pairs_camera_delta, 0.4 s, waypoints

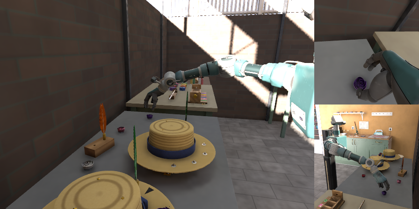R -47 17 1222, -25 97 9, -59 -22 77, 54, tips 15 12 124, 23 81 125, 6 81 126, -10 40 66, -22 39 60. Base. Camera 433, 0 -96 -28

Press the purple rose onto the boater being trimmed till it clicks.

position x=+0 y=+21 z=+4 grip=-6 thumb thumb_x=+0 thumb_y=+2 thumb_z=+0 index index_x=+0 index_y=-1 index_z=+0 middle middle_x=+0 middle_y=-1 middle_z=+0 ring ring_x=+0 ring_y=-1 ring_z=+0 little little_x=+1 little_y=+0 little_z=+0 | base forward=+0 left=+0 turn_left=+0.0
